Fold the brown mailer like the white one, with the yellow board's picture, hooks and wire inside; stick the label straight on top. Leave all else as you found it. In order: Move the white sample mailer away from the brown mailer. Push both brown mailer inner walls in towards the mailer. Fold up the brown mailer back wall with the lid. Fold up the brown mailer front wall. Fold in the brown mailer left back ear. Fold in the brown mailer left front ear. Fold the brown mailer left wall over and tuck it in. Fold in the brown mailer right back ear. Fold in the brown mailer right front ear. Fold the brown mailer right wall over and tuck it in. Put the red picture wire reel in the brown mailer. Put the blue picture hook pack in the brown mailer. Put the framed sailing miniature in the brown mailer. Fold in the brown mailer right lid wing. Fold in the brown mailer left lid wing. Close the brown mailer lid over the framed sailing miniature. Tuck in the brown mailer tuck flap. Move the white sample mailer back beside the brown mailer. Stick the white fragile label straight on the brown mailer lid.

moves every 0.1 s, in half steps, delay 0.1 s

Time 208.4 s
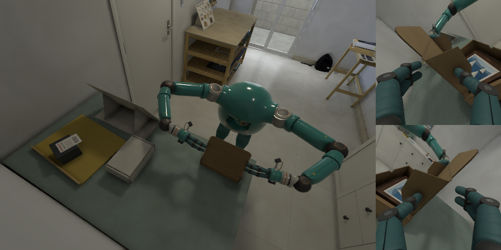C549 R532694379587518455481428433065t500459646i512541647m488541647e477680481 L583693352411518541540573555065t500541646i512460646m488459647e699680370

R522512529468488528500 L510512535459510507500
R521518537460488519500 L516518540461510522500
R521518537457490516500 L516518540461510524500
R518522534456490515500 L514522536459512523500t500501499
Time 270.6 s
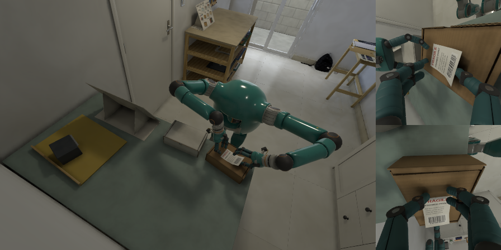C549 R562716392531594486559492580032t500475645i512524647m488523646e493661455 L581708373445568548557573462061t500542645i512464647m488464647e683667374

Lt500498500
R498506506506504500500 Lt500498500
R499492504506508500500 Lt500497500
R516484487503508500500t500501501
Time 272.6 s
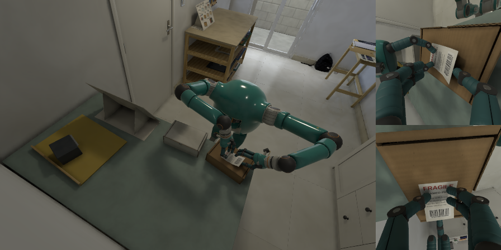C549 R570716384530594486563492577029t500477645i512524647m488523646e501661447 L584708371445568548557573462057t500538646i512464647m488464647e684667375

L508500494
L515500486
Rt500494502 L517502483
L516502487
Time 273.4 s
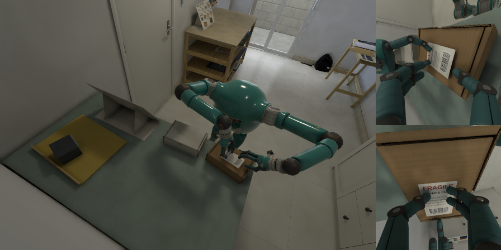C549 R570716384530594486563492577030t500476645i512524647m488523646e501660447 L587708368445568548557573462056t500537646i512464647m488464647e686668376

L501500498503498503500t500499500i500501500m500501500
Rt500493502 L518502497507492516500t500495499i500503499m500504499
Rt500492502 L535504496511484533500t500497500i500503500m500503500
L546506495515480541500t500494499i500505499m500505499
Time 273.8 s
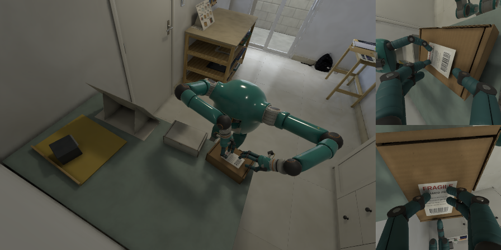C549 R570716384530594486563491577030t500476645i512524647m488523646e501660447 L589708368440564548554576465054t500536646i512465646m488465647e689670377

L544506495516482540500t500500501i500501500m500501500
R501510498 L525510495510490525500t500501500
R503508497 L508516497
R503508497503502497500 L500518497502500501500
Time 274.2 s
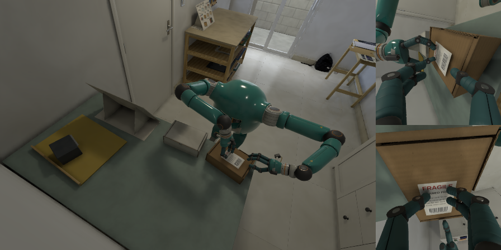C549 R570716384530594486563491577031t500475646i512524647m488523646e501660447 L597709367421541545536591479048t500533646i512468646m488468646e701676386

R504508495t500493501 L500516497m500499500
R513510488 L501512498
R523510480 Lt500504501
R528510477
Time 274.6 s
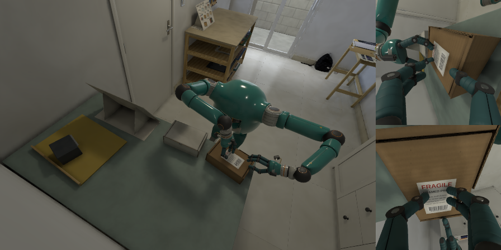C549 R572716383531594486564491576033t500473646i512524647m488523646e503661446 L597711366420540545535591480046t500530645i512468646m488467646e701676386

R531510476t500496501 Lt500507501
R532510475t500497501 Lt500508501
R531508473t500498501 Lt500509501
R529508475t500499501 Lt500510502
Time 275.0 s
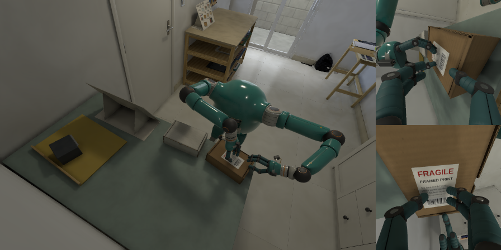C549 R577716379530594486564491576035t500472646i512524647m488523646e509661441 L597711366421541545535591480045t500530645i512468646m488467646e701676386

R531508476t500500501 Lt500510502
R531508476 Lt500511502
R528508477502494501500t500500501 Lt500511501
R517506486503474508500 Lt500512501
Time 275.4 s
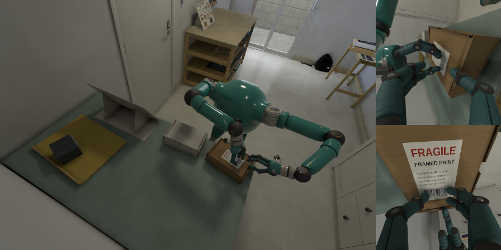C549 R583716374531594486564490576033t500474646i512524647m488523646e516662437 L597711366421541545535591480046t500531645i512468646m488467646e701676386

R507506498504452517500
R499506504504440520500 Lt500513501
R498506506504440520500
R492506509504446517500 Lt500514501
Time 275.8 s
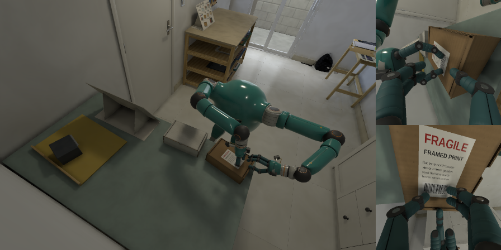C549 R585716373523597496540494591032t500474646i512524647m488523646e525664433 L597711366421540545535591480047t500531645i512468646m488467646e701676386

R487506515503454515500
R475506523504468511500t500501500 Lt500515501
R463506531502482507500t500502500
R457506535502490504500 Lt500516501
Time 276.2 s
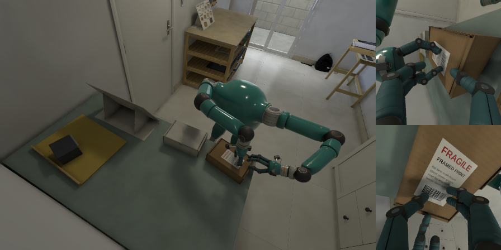C549 R582716376513599503509496599034t500472646i512524647m488523646e528664432 L597711366420540545535592480047t500532645i512468646m488467646e701676386

R457506535502492504500t500503499
R459506533502492504500 Lt500516501
R460506529503492503500e459490523 Lt500516501
R473504519502494501500e474492515 Lt500517501
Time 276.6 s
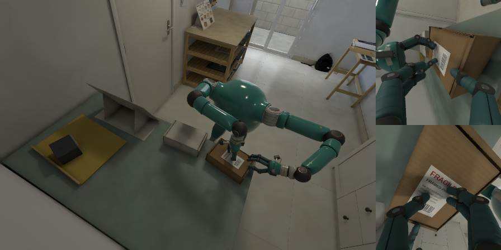C549 R573717384510599503502497600031t500475645i512524647m488523646e516662438 L597710366420540545535592480048t500532645i512468646m488467646e701676386

hold
Lt500517501
Lt500517501
R497498500 L500506497
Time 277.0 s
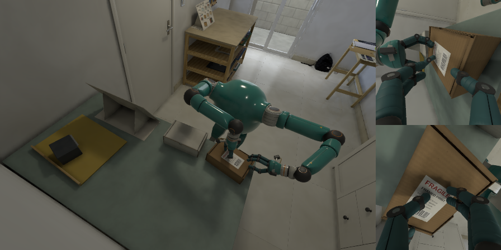C549 R570717386510599504500496600031t500476645i512524647m488523646e514661439 L597710367420540545535592480049t500533645i512468646m488467646e701676386

R492462509 L496476489
R485422521500502500500t500496500i500504500m500505500 L498444480498500499500t500521500i500495500m500496500
R468420546497506497500t500487500i500513500m500513500 L524434475490504494500t500516499i500494501m500495501
R453440570493510496500t500486500i500514500m500514500 L554442477482506487500t500496499m500495500
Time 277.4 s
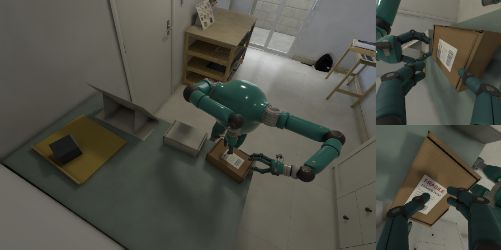C549 R567705391510599503502497600040t500471645i512528647m488528647e510655444 L598701363422543545537590477072t500553646i512464646m488464647e701675386

R443454583491512498500 L571456479478508486500t500488500e515510513
R443460585491512498500 L581464479476508485500t500487500i500499500m500499500
R444462587493510496500 L583468479476508485500
R444462587493510496500e437484596 L578472480479508485500
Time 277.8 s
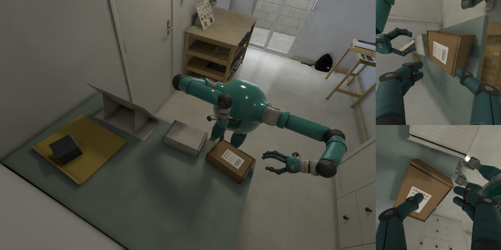C549 R556697406512599495510504599059t500461645i512538647m488538646e497651457 L613694359429557541543582462063t500542646i512462647m488462647e703677389

R443462585494510498500e444486599 L547482488485506490500t500498500
R448464579494510498500 Lt500499500
R468478549 L500500500
R489494517
